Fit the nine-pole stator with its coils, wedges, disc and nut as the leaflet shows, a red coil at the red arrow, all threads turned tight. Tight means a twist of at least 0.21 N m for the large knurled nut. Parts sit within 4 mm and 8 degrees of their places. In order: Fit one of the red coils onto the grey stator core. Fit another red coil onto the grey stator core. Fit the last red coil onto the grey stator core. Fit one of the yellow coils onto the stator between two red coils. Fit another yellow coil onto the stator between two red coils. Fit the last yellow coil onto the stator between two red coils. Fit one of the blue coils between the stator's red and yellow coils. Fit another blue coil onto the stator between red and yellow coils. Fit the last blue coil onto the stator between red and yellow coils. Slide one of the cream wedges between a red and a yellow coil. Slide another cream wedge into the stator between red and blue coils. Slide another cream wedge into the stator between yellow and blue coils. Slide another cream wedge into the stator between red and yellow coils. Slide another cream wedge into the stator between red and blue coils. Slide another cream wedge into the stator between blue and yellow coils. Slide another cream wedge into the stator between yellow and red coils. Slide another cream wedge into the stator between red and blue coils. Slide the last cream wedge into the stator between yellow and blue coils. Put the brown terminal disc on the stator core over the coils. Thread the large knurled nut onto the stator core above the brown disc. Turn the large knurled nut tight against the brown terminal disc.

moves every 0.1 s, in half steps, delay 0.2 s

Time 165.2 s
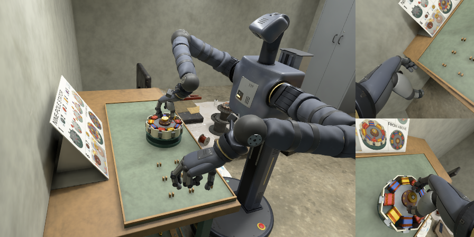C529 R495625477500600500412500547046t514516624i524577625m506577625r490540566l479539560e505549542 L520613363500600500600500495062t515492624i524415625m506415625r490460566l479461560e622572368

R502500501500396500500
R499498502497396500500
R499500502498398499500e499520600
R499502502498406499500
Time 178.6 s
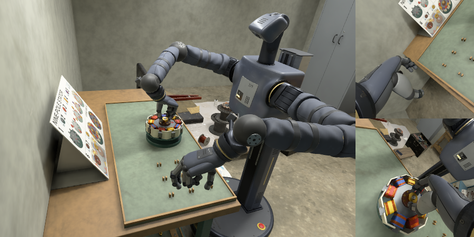C529 R495627477500600501585500552024t516526624i524564626m506565625r490542556l478542551e503563533 L520613364500600500600500495062t515492624i524415625m506415625r490460566l479461560e622572368

R498500499499606502500
R498500499497608500500
R498500499498608499500
R498500499498608499500
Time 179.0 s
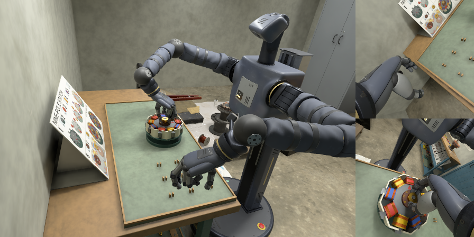C529 R496627477500600501597501475024t516525624i524564626m506565625r490542556l478542551e500561552 L520613364500600500600500495062t515492624i524415625m506415625r490460566l479461560e622572368

R498500499499608502500
R500500500499608502500
R500500500499602502500
R500500500500586500500
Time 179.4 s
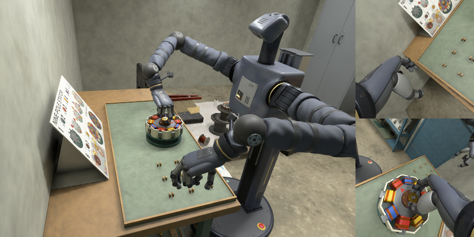C529 R496627477500600501549501413024t516525624i524564625m506565625r490542556l478542551e505550568 L520613364500600500600500495062t515492624i524415625m506415625r490460566l479461560e622572368

R500500500500566500500
R499500502499536502500e538440466
R499500502499512502500
R499500502500502500500
